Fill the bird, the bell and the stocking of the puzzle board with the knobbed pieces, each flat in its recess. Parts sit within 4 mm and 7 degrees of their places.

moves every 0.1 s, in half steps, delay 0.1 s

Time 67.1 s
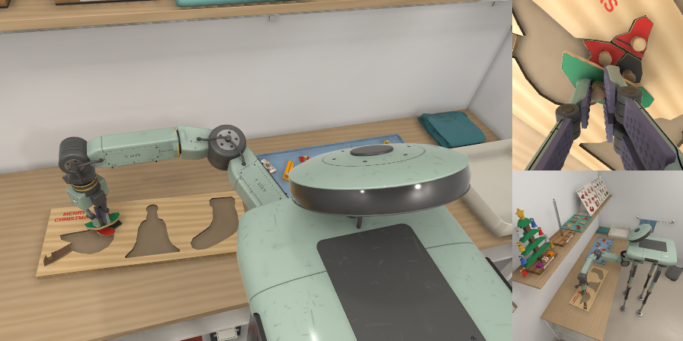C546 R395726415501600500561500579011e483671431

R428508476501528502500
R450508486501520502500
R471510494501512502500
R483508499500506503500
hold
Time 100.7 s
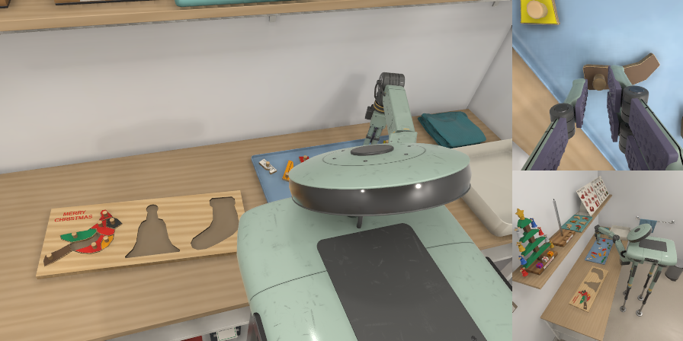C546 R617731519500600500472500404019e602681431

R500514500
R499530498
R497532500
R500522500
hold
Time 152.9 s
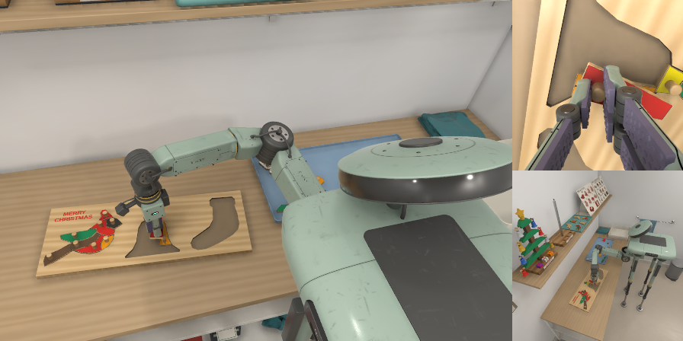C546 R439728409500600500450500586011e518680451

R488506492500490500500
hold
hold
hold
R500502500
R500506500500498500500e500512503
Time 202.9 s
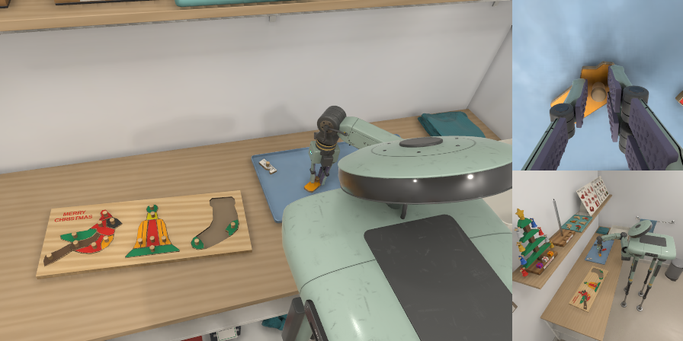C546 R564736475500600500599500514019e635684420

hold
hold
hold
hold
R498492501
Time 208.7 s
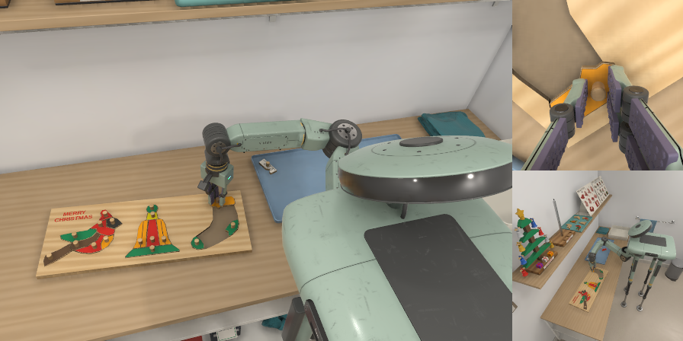C546 R482735447500600500412500548019e570682461

R500466500
R504466502
R512476505500502500500
R529488512
R546494518500504500500
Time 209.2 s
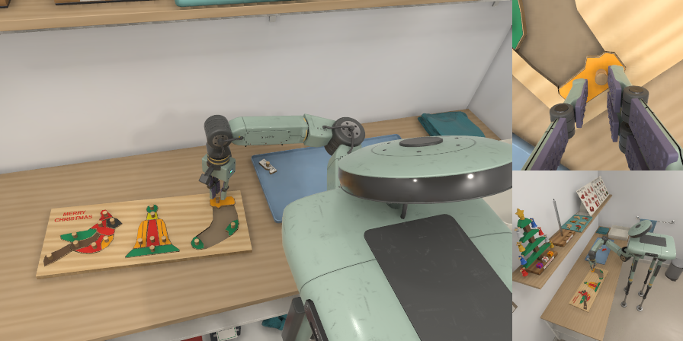C546 R485728449500600500413500549019e574679460

R570494529500504500500
R590494535500504500500
R606494542500506500500
R613494544500508500500e611490450
R618496546499508498500e610484440
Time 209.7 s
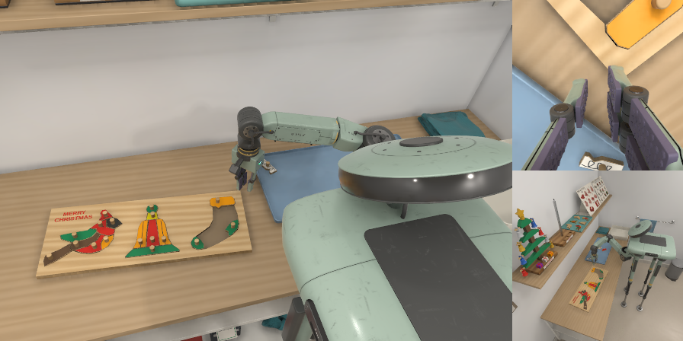C546 R513726460499600500416499554019e599680452

R619494547499506498500e599498440
R619496547502506499500
R618498546502508499500e582492430
R619500547499508498500e574484427
R620500549499506498500e564498433
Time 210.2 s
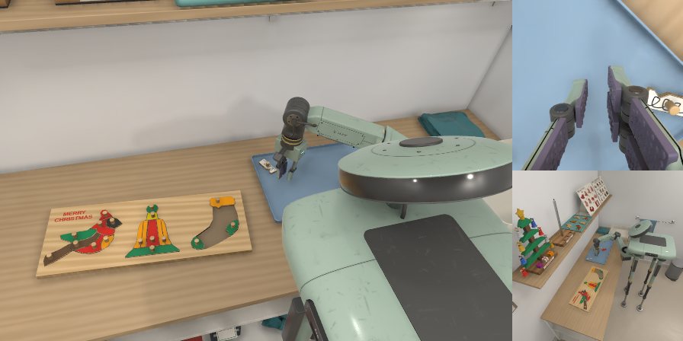C546 R542726471499600500419499559019e624679434

R620504549502506499500
R622504547502508499500
R615504545500508497500e533482444
R616506547500508497500e527476446
R613506544502506499500
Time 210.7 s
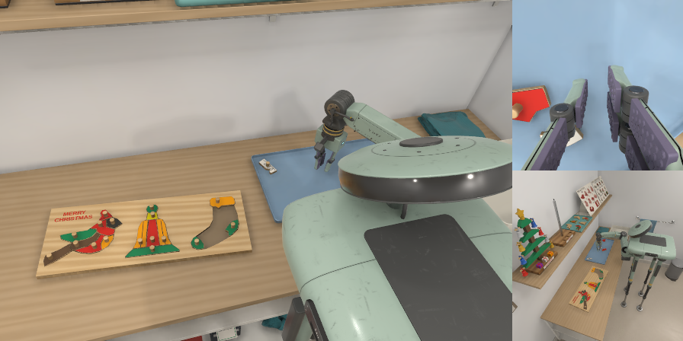C546 R575727484500600500423500564019e635679418

R606510542500506500500
R587512535
R566512527502504499500
R543512518
R523512511502502499500
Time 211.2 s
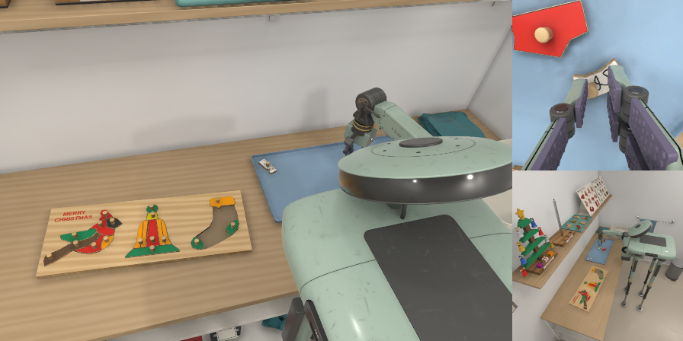C546 R596730492499600500426499567019e639683413

R510508505
hold
hold
hold
R500518500
R500534500
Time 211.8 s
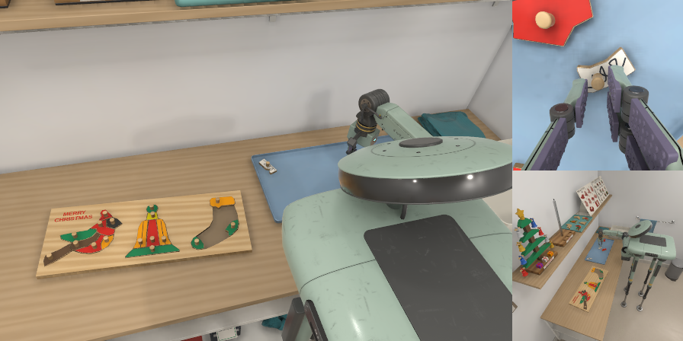C546 R597731493500600500426499567019e639684413

R500532500
R500518500
hold
R500502500
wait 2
R500502500500500500489
hold
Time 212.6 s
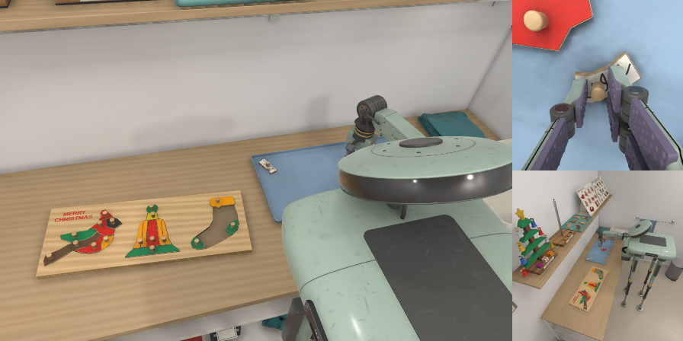C546 R598736493500600500426500567019e640686413

hold
hold
hold
hold
R498492501
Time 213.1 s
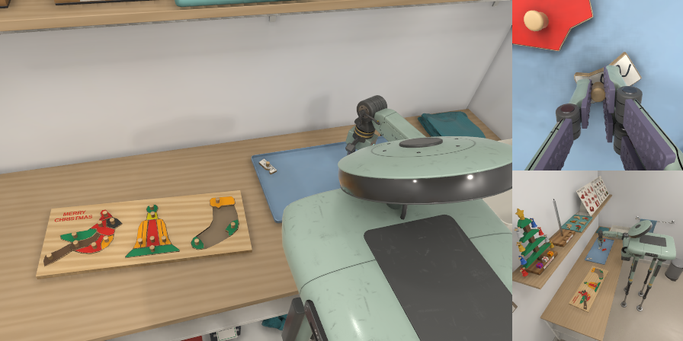C546 R598736493500600500426500567011e640686413

R498474501
R497460497
R495460494
R484468488499504498500
R467478478499506498500
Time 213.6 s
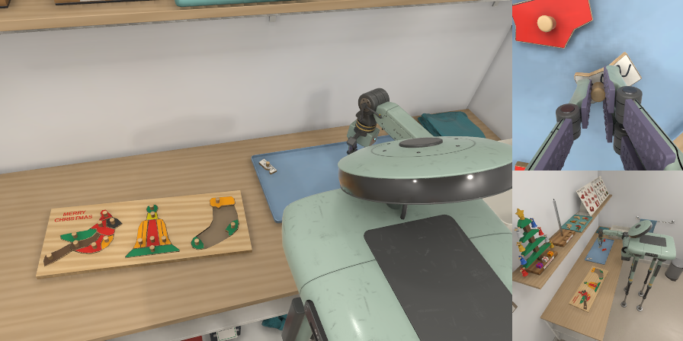C546 R596728491500600500427500568011e639681413

R448486466500508500500
R431490452500512500500
R414494442498514501500
R405496435498514501500
R399496431498516501500
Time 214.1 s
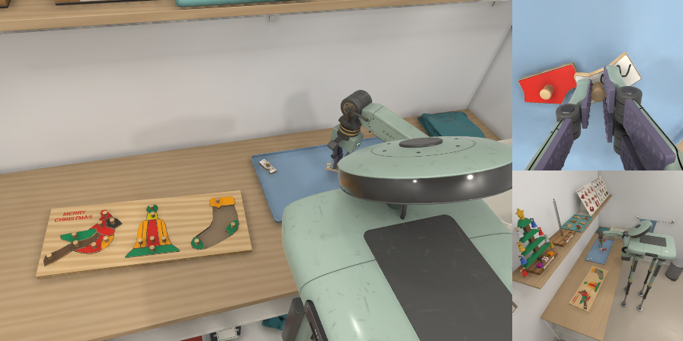C546 R576725478501600500435500576011e638677413

R398494430498516501500
R399496431500516503500
R398496430500516503500
R398498430498516501500
R397498431498516501500e454484557
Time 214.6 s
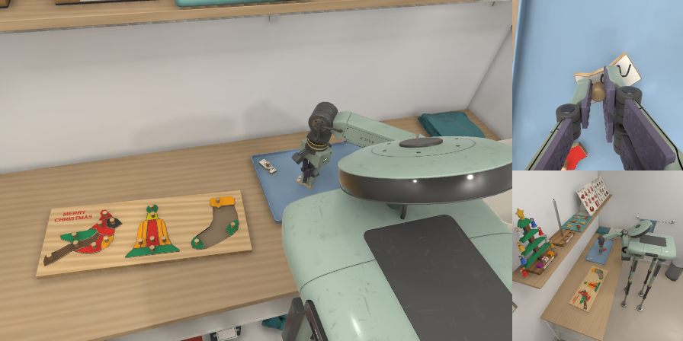C546 R549724459501600501447500585011e630668420

R397500431498516501500e448492565
R399500431498516501500e440506574
R398500430498516501500e424498575
R401502433498516501500e413504577
R398502433500516503500e402506576
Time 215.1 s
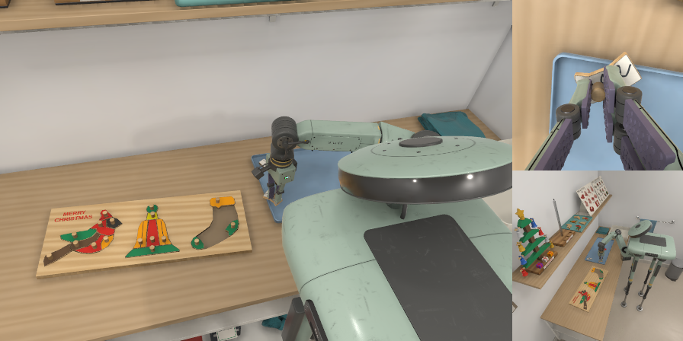C546 R522724440501600500460500592011e611667440

R397504431500516503500e389510574
R398504430498516501500e379500562
R397506431498516501500e369504554
R402506434500516503500e368516544
R406508436500516503500e372518533
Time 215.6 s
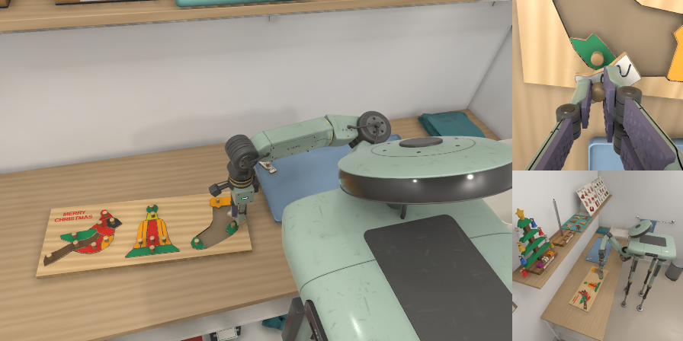C546 R492726420501600500476500597011e577669456

R420508445500514503500e391502513
R436508458498510501500
R454508472498506501500
R473508484500504500500
R486506491
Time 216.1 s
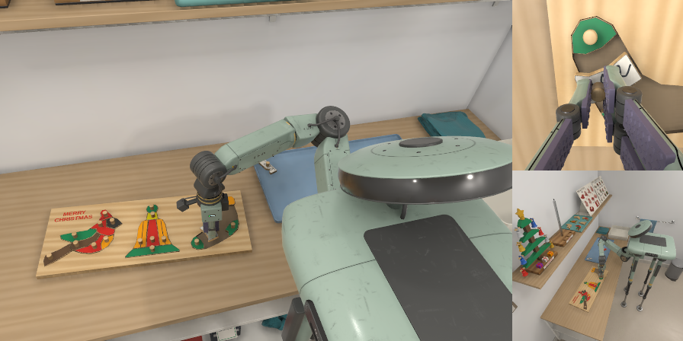C546 R479728411501600500483500598011e556667457

hold
hold
hold
R500504500
R498508501
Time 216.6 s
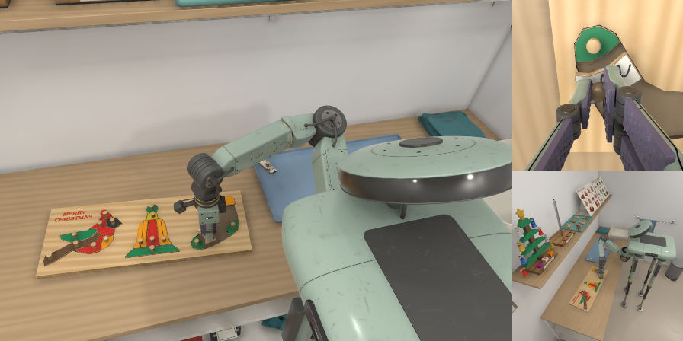C546 R478729411500600500483500599011e555668457

R498510501
R500512500
R502512499
R500512500
R500510500
